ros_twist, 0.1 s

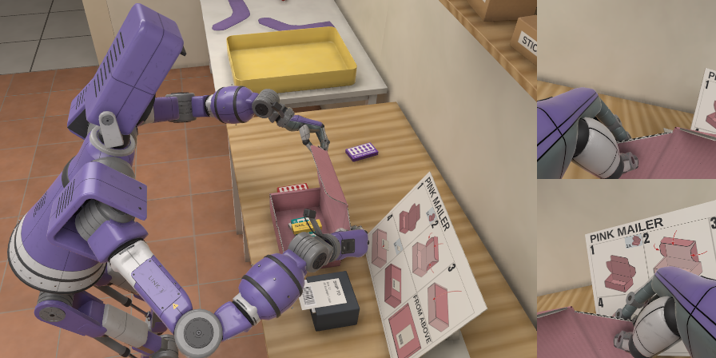R 629 -160 982, 19 74 -65, 97 -23 3, 0, tips 16 39 124, 26 51 124, 4 52 125, -12 53 121. L 630 159 983, 19 -75 -64, -97 -22 -3, 0, tips 15 -39 124, 19 -51 124, 6 -52 125, -12 -53 121. Base. Camera 295 -1002 1985, 11 73 -68, 99 -16 -1

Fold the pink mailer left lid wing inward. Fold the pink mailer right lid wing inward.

right_twist: {linear: {x: -0.024, y: -0.003, z: -0.002}, angular: {x: 0.03, y: -0.03, z: -0.30}}
right_gripper: {position: 0.000}
right_thumb: {thumb_x: -0.010, thumb_y: -0.042, thumb_z: 0.026}
right_index: {index_x: 0.000, index_y: 0.028, index_z: 0.015}
right_middle: {middle_x: 0.000, middle_y: 0.000, middle_z: 0.000}
right_ring: {ring_x: 0.003, ring_y: 0.011, ring_z: -0.002}
left_twist: {linear: {x: -0.018, y: 0.002, z: -0.007}, angular: {x: 0.03, y: 0.02, z: 0.33}}
left_gripper: {position: 0.000}
left_thumb: {thumb_x: -0.014, thumb_y: 0.027, thumb_z: 0.025}
left_index: {index_x: 0.000, index_y: 0.000, index_z: 0.000}
left_middle: {middle_x: 0.000, middle_y: 0.000, middle_z: 0.000}
left_ring: {ring_x: 0.000, ring_y: 0.000, ring_z: 0.000}
cmd_vel: {linear: {x: 0.000, y: 0.000}, angular: {z: 0.00}}
